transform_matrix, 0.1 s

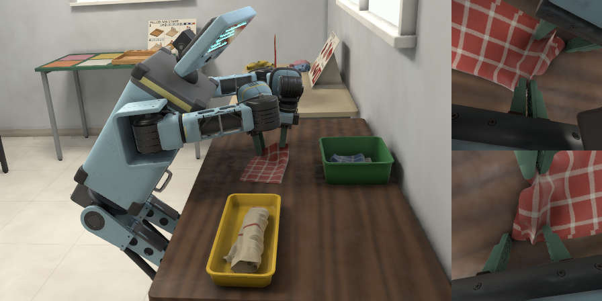R 380 109 20, 20 -13 -97, -16 -98 10, 51. L 459 71 57, -14 1 -99, 4 100 0, 5. Base. Camera 479 -1534 645, -13 93 -35, 99 12 -6
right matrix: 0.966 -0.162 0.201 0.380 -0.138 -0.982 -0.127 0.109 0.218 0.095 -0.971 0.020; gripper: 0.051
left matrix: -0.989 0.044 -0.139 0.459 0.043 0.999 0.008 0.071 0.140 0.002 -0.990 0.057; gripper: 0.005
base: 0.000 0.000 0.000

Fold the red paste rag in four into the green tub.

right matrix: 0.966 -0.162 0.200 0.381 -0.138 -0.982 -0.128 0.109 0.218 0.096 -0.971 0.018
left gripper: 0.004
